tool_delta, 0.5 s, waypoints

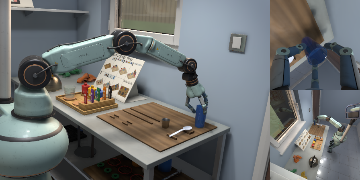R 364 459 1298, 41 91 8, 87 -36 -33, 58, tips 0 -36 147, 33 19 147, -32 18 146. Base. Camera 560, 1 28 96, 100 -5 0

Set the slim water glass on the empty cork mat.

R500500500500500501480t500512497i486492496m513492496 B500500500
